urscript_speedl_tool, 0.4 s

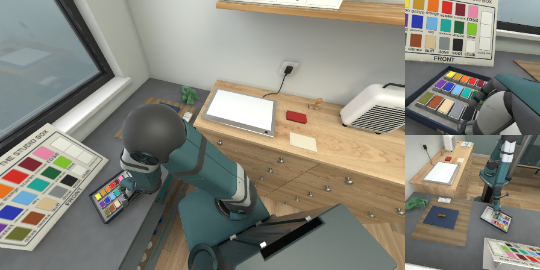R -359 684 142, -38 84 -38, -71 0 70, 17, tips 16 26 124, 15 72 125, 6 44 67. Base. Camera 710, 0 81 59, 100 0 0

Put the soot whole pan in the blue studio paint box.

speedl(in_tool([0.023, -0.033, -0.042, 0.21, -0.18, 0.08]), a=5)
rq_move(185)
set_thumb([0.000, -0.006, 0.000])
set_index([0.000, 0.000, 0.000])
set_middle([0.000, 0.000, 0.000])
set_base([0.000, 0.000, 0.000])
